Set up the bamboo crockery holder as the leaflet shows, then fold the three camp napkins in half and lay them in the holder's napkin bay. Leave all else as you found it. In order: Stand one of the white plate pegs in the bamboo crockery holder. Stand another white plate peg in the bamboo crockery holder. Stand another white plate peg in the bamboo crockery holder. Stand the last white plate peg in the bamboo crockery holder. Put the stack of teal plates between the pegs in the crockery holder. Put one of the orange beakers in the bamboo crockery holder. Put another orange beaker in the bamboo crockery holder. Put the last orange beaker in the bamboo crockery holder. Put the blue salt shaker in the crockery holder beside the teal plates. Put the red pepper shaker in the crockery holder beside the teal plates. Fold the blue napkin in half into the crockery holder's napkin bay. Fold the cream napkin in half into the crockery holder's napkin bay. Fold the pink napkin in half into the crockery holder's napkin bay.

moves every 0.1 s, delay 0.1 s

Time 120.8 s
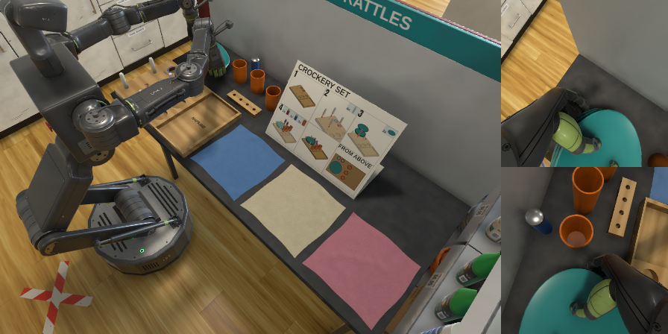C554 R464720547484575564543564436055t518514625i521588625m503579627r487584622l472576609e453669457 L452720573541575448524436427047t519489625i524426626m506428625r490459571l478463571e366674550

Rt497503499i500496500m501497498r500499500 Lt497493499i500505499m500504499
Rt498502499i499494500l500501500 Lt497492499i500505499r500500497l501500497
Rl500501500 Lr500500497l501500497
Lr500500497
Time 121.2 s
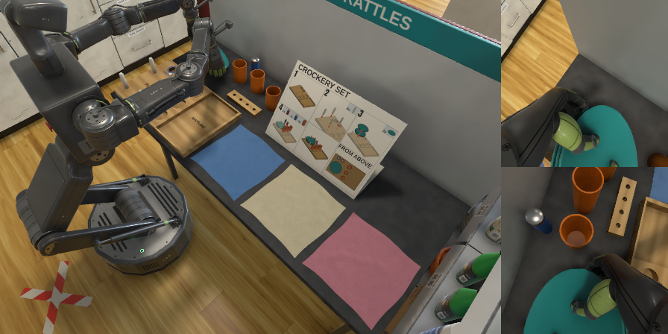C554 R464720548484575564543564436055t517515624i521588625m503581626r487583622l472580609e453669457 L452720573541575448524436427042t519487624i524429625m506432624r490458566l479461559e366674550

Rt498503500i500495500r500499500l500501500 Lr500500497l501500497
Lr500500497l501500497
Lt496494500r500500497
Rr500499500 Lr500500497l500500497
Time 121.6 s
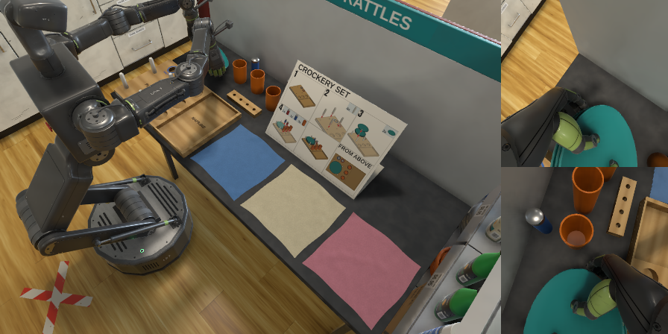C554 R464720548484575564543564436054t518515624i521588625m503581626r487582622l472581609e453669457 L452720573541575448524436427042t519487624i524429625m506432624r490457564l479461556e366674550

Rl500501500 Lr500500497
Lr500500497l500499498
Rr500499500 Lr500500497
Rl500501500 Lr500500498l500499499
Lr500500498l500499499
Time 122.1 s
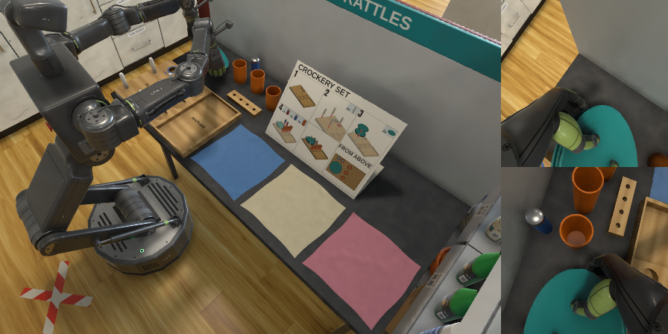C554 R464720548484575564543564436054t518516624i521588625m503581626r487581622l472582609e453669457 L452720573541575448524436427042t519487625i524429625m506432624r489456560l479460553e366674550

Rr500499500
Rt499504499i499494500m500493499l500501500 Lt499494499i500506500m500504500r500501498l500499499
Ri500496500 Lt500495499
Rt500504500i500496500m500494500 Li500504500m500508499
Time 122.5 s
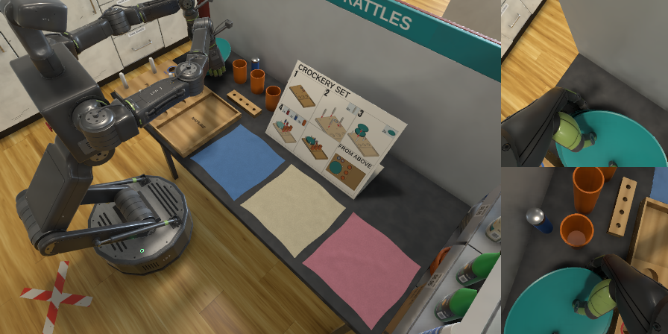C554 R464720548484575564543564436045t515519624i521582625m504577625r487581622l472584609e453669457 L452720573540575448524437427034t516480624i524433625m506430625r489457558l478459552e367674550

Rt500503500i500497500m500494500l501500500 Lt500498501i500495501m500499500r501503507l501502507
Rt500503500i500497500 Lm500498499
Rt500504500i500497500m500493499 Li500494500r500502506
Rt501504500
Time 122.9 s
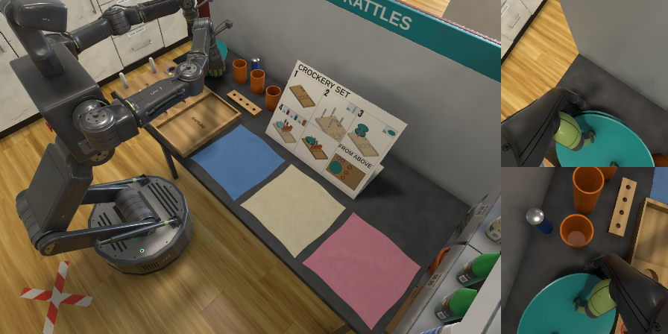C554 R464720548484575564544564436041t515521624i521578625m504575626r487581622l473584609e453669457 L452720573540575448524437426036t515478625i524430626m507425626r490460564l479461558e367674550

Rt501505500i500498500r500498499 Li500499500m499504499r500500501l500500501
Ri500498500m500493499 Lm499505498r500500501
Ri500498500 Lm499506498
Rt501505499i500498500m500492498 Lm500507498
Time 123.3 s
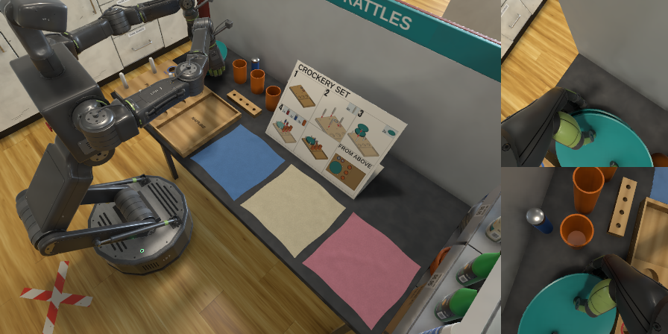C554 R464720548484575564543564436037t515523624i521575625m504574626r487580621l473584609e453669457 L452720573540575448524437426037t515478625i524428626m506425626r490460566l479461559e367674550

hold
Lm500507499
Rm501492498r500499500
Lm500507499
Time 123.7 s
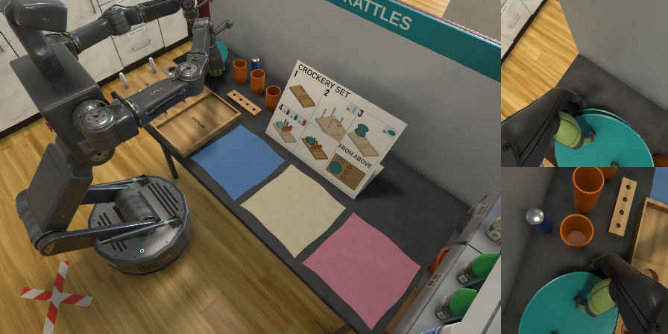C554 R464720548484575564543564436035t515524624i521574625m503574626r487580621l473584609e453669457 L452720573540575448524437426036t515478625i524428626m506426625r490460566l479461559e367674550

Rt500503500 Lm500507498
Lm500507498
Lm500507498
Rt500498500i500498500m500497498r500496500l499490500 Lm500508498
R499500499r500495500 L500500498
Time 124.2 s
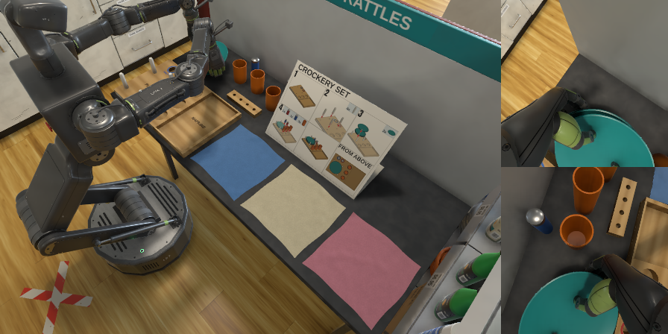C554 R464720548484575564543564436035t515524624i521574625m504574627r487580621l473584609e453669457 L452720573540575448524437426035t515478625i524428626m506427626r490460566l479461559e367674550

R500502499t499497500i500498500r500494500l500492500 L500501498t499500499
R500503500m500497499r501493500l501495500 L501502498
R500502500m500497499r501493500l501495500 L501502498
R499502500m500497499r501492500 L501503498
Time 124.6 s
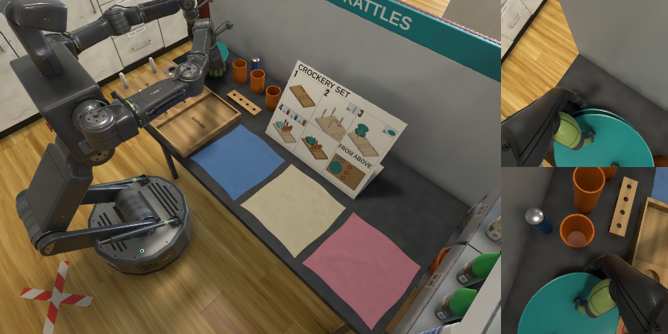C554 R464721548484575564544563436037t515521624i521572625m504572625r487575622l472577609e453669457 L452721574540576448524437426035t515478624i524428626m506428625r490460566l479461559e367675549

R499503500t500501500r500492500l501495500 L501503497m500508497
R499503500t500502500r500493499 L502503497
R500503500 L502502497t501500501
R499498499t500503500m500499500 L499497497
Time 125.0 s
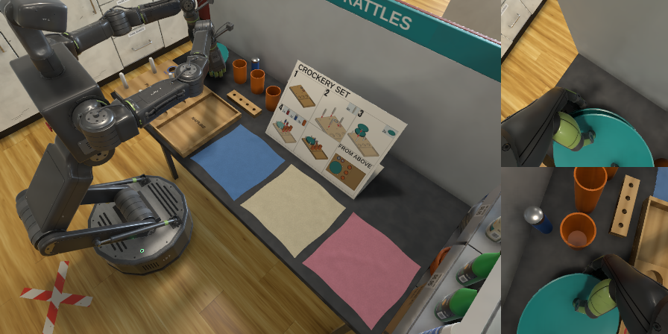C554 R465723548484575564544563436037t515520624i521572625m504571625r487572623l472574609e452670458 L452723575540576448524437426036t515478624i524428626m507428625r490460566l479461559e368675549

Rt500504500l502496499 L499496497m499508498
R498496499r501495498 Lt500499500
Rt500504500m500499500
Rl501498500
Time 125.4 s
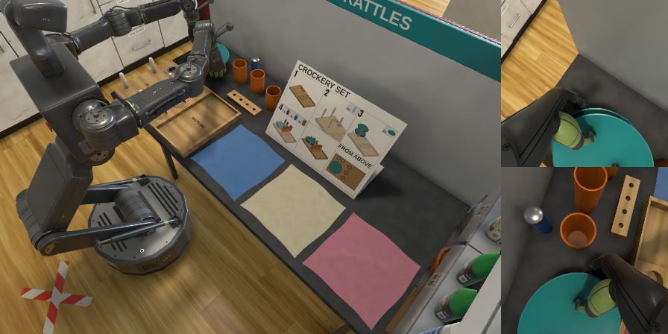C554 R465722548484575564544563436035t515521625i521572625m504571625r487571622l473573609e453670457 L452722575540576448524437426036t515479625i524428626m506429625r490460566l479461559e367675549

Rl501498500 Lr500500501
R498499500t499494500i500508500m500509500r501505499l501504500 L501498496t500507500i500493500m500499499
Rt499484500i500516500m500519500r501515500l500514501 L501499495t500518499i500484500m500488500
R498500500t499481499m500518500r501516500l500514501 L501500496t500516500m500485500
